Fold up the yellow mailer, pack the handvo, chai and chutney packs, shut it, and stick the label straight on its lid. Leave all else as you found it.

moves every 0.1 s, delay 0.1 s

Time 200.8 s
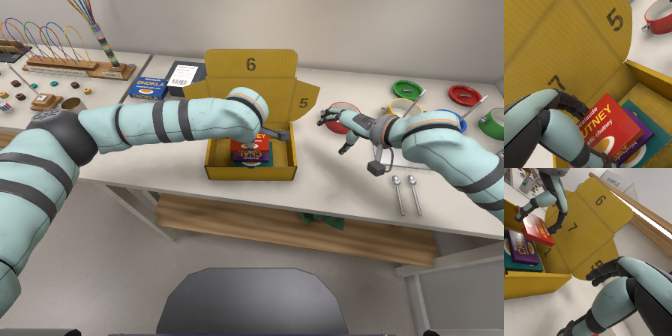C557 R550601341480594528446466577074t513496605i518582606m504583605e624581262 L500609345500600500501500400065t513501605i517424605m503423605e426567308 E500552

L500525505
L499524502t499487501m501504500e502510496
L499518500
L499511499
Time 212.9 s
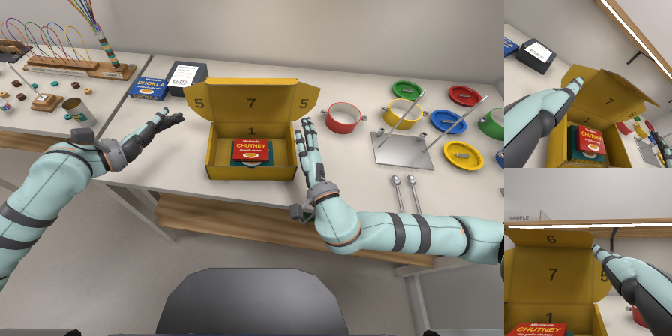C557 R523602329433541562538448576025t547587563i522621581m503629586e616588271 L463587330599511508511477403023t547413562i522382585m504371586e388599241 E500552

R518491505494496516500e516493481 L494498524507486492500
R517491507494497516500e512497479 L497498526506486491500
R515490509494497517500e507505475 L501499529506486491500
R514490512494496517500e503510474 L505500530506486492500
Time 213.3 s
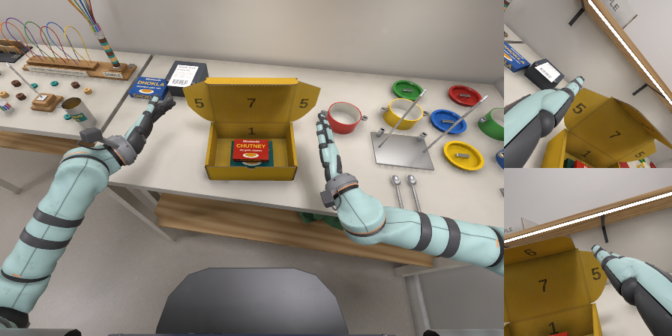C557 R529599332422531555544464582025t547587563i522621581m503629586e621586264 L461587341596498527526483405023t547413562i522382585m504371586e397607241 E500552

R514490514494496516500e499513478 L508500531506487493500
R512489515495496516500e496513484 L509500531504491495500
R510489517495497516500e494512490 L507500530
R508489518494497516500e492511496 L504499521
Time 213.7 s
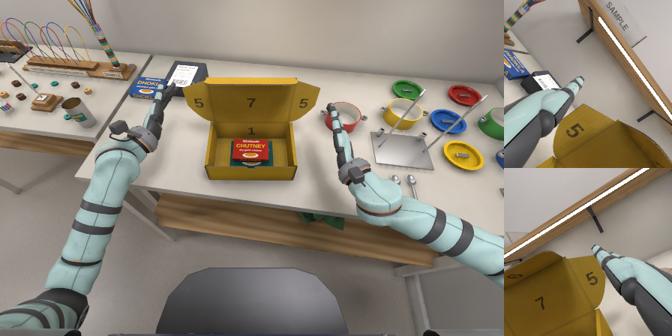C557 R535594340413513547545485588025t547587563i522621581m503629586e620592254 L463587357591487540539487409023t547413562i522382585m504371586e415615251 E500552

R507489518494496516500e492510500 L501499508
R506488519494496517500e491509504
R505488519494497517500e490509507
R502490520495497514500e489508511 L500498499
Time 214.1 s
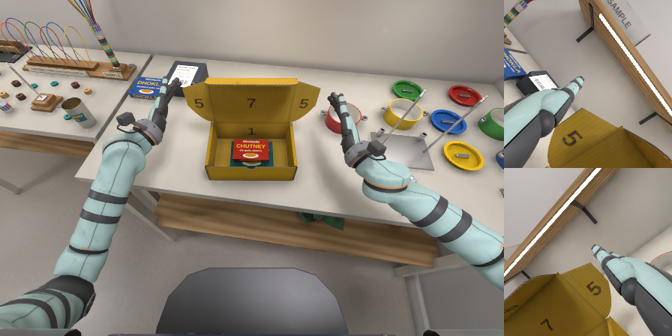C557 R538589348409495541540506591025t547587563i522621581m503629586e617596255 L464587359591488541539487409023t547413562i522382585m504371586e416615253 E500552

R500494521497498509500e489506514
R498496521498499505500e489504515
R497498520e489504515
R498498514e492502512
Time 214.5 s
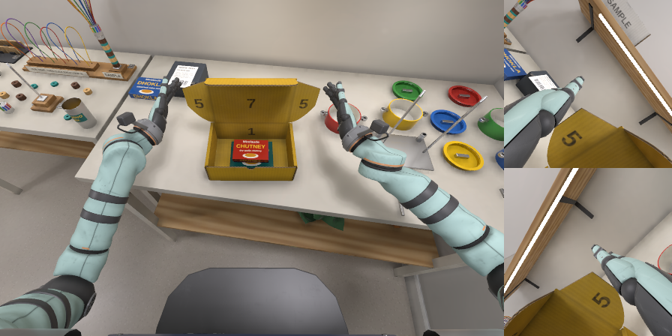C557 R537587358409487539537513592025t547587563i522621581m503629586e612598261 L464587359590488541539487409023t547413562i522382585m504371586e416615253 E500552

Re497501506
R500499500
hold
hold
hold
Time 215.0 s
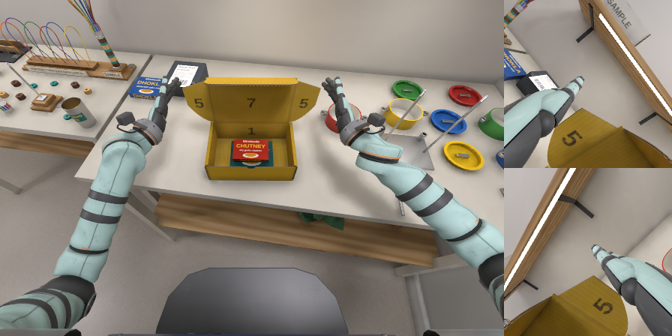C557 R537587360409488539538513592025t547587563i522621581m503629586e611598263 L464587359590488541539487409023t547413562i522382585m504371586e416615253 E500552

L499499499
R499499498
hold
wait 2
Le489494502
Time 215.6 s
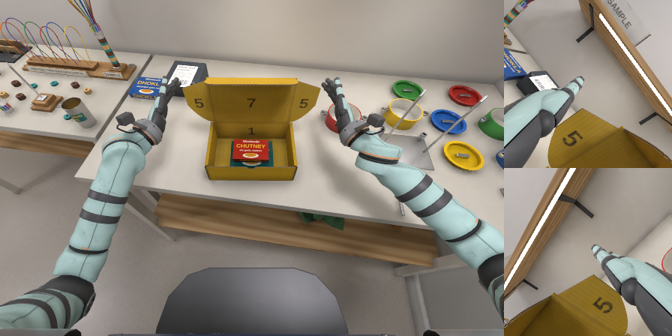C557 R537587359409488539538513592025t547587563i522621581m503629586e611598262 L464587359590488541539487409023t547413562i522382585m504371586e416615253 E500552

Le473486505
Le467481508
Le471481508
Le476482508
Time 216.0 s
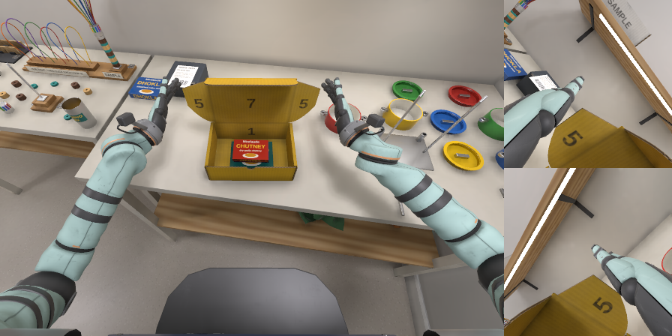C557 R537587359409488539538513592025t547587563i522621581m503629586e611598262 L464587359590488541539487409023t547413562i522382585m504371586e404608255 E500552

R500498499 Le480484508
Le483485508
R498498500 L502498500e488488508
R487498504 L512497503e502496511
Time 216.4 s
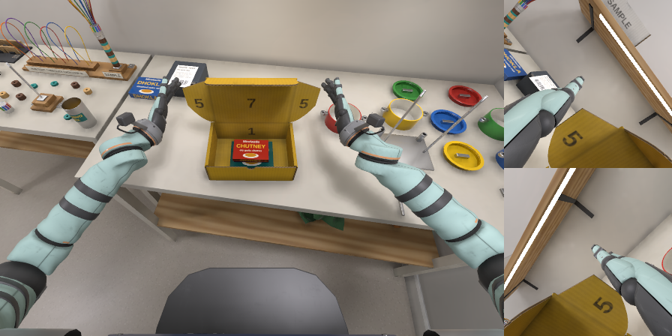C557 R537587359409488539538513592025t547587563i522621581m503629586e611598263 L464587359590488541539487409023t547413562i522382585m504371586e397602258 E500552

R478498506e480511512 L522497506e515505514
R481497500 L518498500e514508507
R490498492 L510499492e507507497
R495498487 L505498487e503505493
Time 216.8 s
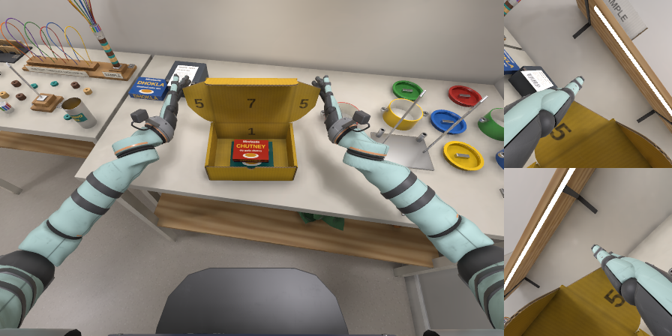C557 R530587360409488539538513592025t547587563i522621581m503629586e605602264 L471587360590488541539487409023t547413562i522382585m504371586e401605260 E500552

R495498485e494509490 L505498486e503505492
R493498486500501500500 L507498486500499500500i501498497e506507492
R491498488500502501500 L509498488500498500500i501498497
R488498490501502501500 L513498489501498500500i500499498
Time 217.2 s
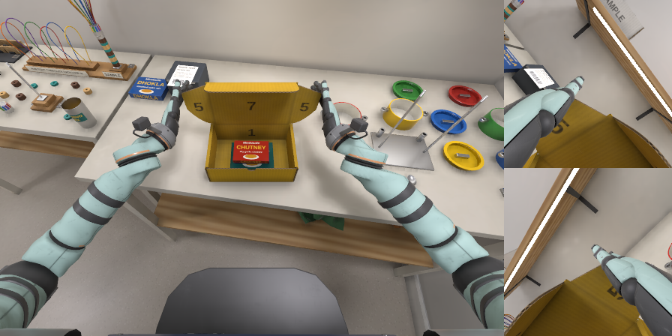C557 R528587355410488541540513591026t547587563i522622580m504631583e603606260 L472587355590488543541487410025t547413562i523379581m504371586e403608256 E500552

R484498491501503500500i500498502m500499502e476517493 L516498491501497499500i500499498
R482499494500505501500m500498503e466522491 L518499494500495499500i500500499
R481499496500507501500i500498502m499497504 L519500496500493500500i499499498
R479500499500508501500m499497503 L521500498500491500500i499500498
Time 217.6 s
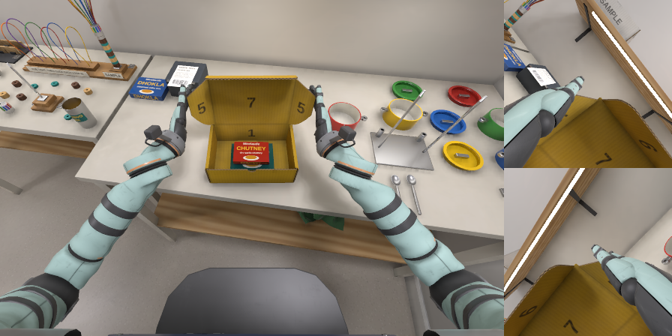C557 R522587352413488548547512588025t547587563i523620581m505630584e590615256 L478587352586487549548488413025t547413562i524379581m504371586e416615253 E500552

R477500500500509501500i499500500m498498503 L522500500499491499500i499499497
R477499500500508500500i500501499m499498502 L523499501500492499500i499500498e539509497
R478498501500507501500m499499502 L522498501500493500500i499499497e536505499
R482498502500507503500m499499501 L518498502500493498500i499499496e539505495
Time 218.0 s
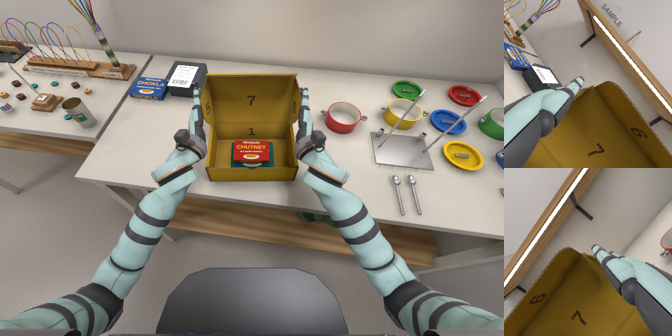C557 R514587353420488559557512581024t547587563i522620581m504628586e571620253 L487587353579487560559488420025t547413562i523380582m504371586e434620250 E500552

R490498503500507503500 L510498502501493497500i499498495
R507500501501500501500 L492499501501500499500i499499495
R526501500502492498500i499499502m497495505 L474501501501508502500i500499495
R540501505502489495500m498497503e573484514 L460501505502511505500i501501503m499502503
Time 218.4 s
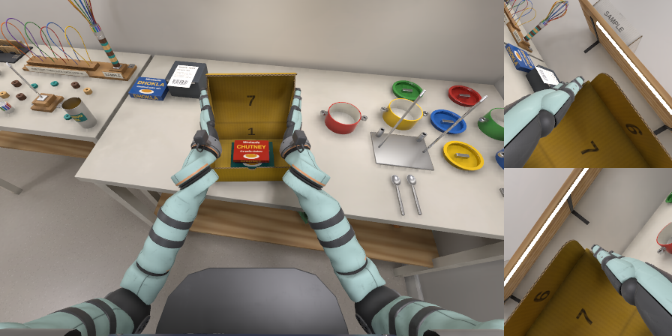C557 R514587354423486562561512579025t547587563i523621581m504629586e572620252 L487587354576486563562488423026t547413562i522378576m504371585e433620250 E500552

R546500512502489494500e576474518 L454501512502510506500i501502505
R541502524502490495500i500500499m501501499e561468524 L460502524502510506500i500502506
R531504533502492495500i500501498m501502498 L469504533502509505500m500500499
R518502524501495497500 L482502524501505503500
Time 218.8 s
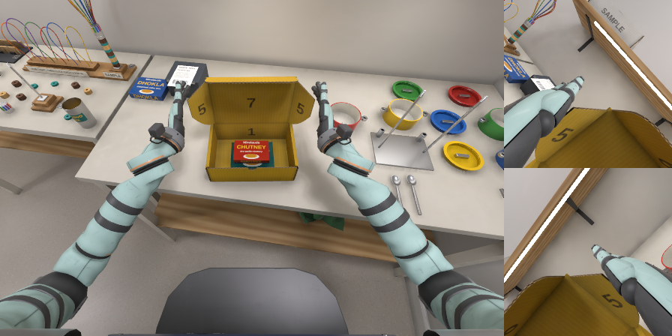C557 R531589362413491549548505587024t547587563i522620582m503627587e598608262 L470589361586491550550495413025t547413562i523378580m503372587e406608260 E500552

Ri500501499 Li500501500
R501498498 L499498498i500501500
Li500500499
Ri500502498 Li500502502m500505505
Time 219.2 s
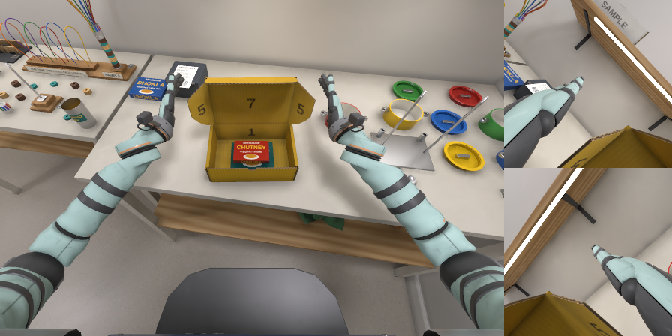C557 R534589365412492546546504589025t547587563i522621582m503629586e600606264 L466589365588492548547496412024t547413562i522380581m503371585e404606261 E500552

Li499502502
Li498502502m500505505
Li498505505m499506505
Li499505505m499506505
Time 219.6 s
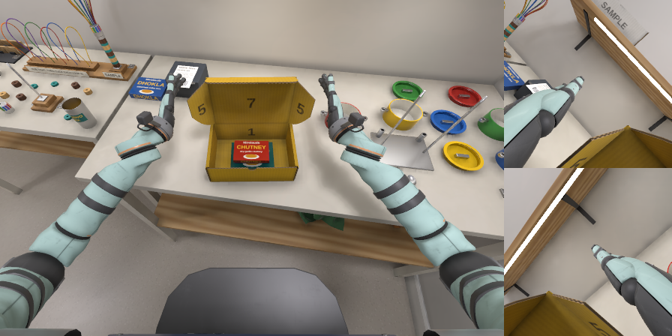C557 R534590366412492546546504589025t547587563i522621581m503629586e600606264 L466590365587492548548496412021t547413562i521382583m503377591e404606261 E500552

Li500505505m499506505
Li500505504m500506504
Li499506504m500506504
Li499506504m500506504
